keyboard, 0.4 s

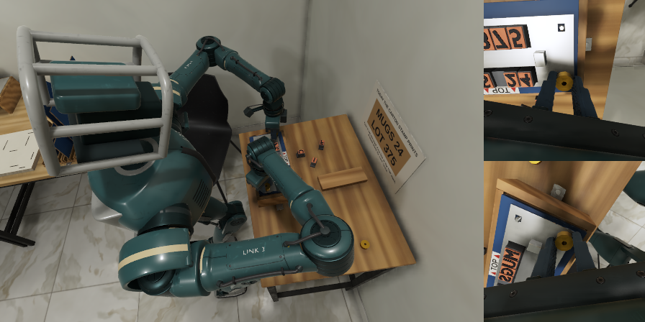R -25 764 385, 0 100 1, -70 1 -71, 25. L 16 764 602, -1 100 0, 15 0 99, 23. Base. Camera 856, -12 84 54, 99 14 0

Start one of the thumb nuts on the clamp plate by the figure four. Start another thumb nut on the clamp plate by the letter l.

R> a1 e3 x10 L> a1 e3 x10
